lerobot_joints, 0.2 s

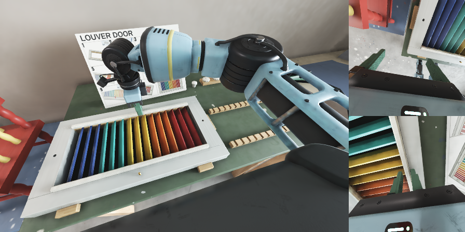R joints 127 4 -95 73 -82 88 -22, 546 26 913, 0 0 -100, 100 -1 0, 21. L joints 147 79 -88 131 113 -107 55, 341 351 1029, 0 0 -100, 0 -100 0, 110. Torso joints 363. Base. Camera 203 -21 1259, 61 -18 -77, -28 -96 0
{"right_j1.pos": 126.8, "right_j2.pos": 4.3, "right_j3.pos": -94.8, "right_j4.pos": 72.8, "right_j5.pos": -82.4, "right_j6.pos": 88.0, "right_j7.pos": -21.5, "right_grip.pos": 19, "left_j1.pos": 146.7, "left_j2.pos": 79.4, "left_j3.pos": -88.4, "left_j4.pos": 131.0, "left_j5.pos": 112.5, "left_j6.pos": -107.2, "left_j7.pos": 55.2, "left_grip.pos": 100, "t1.pos": 362.9, "forward.pos": 0.0, "left.pos": 0.0, "turn_left.pos": 0.0}

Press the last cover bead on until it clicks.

{"right_j1.pos": 126.7, "right_j2.pos": 4.3, "right_j3.pos": -94.8, "right_j4.pos": 72.7, "right_j5.pos": -82.5, "right_j6.pos": 88.0, "right_j7.pos": -21.7, "right_grip.pos": 19, "left_j1.pos": 146.7, "left_j2.pos": 79.4, "left_j3.pos": -88.4, "left_j4.pos": 131.0, "left_j5.pos": 112.5, "left_j6.pos": -107.2, "left_j7.pos": 55.2, "left_grip.pos": 100, "t1.pos": 362.9, "forward.pos": 0.0, "left.pos": -0.2, "turn_left.pos": 0.0}
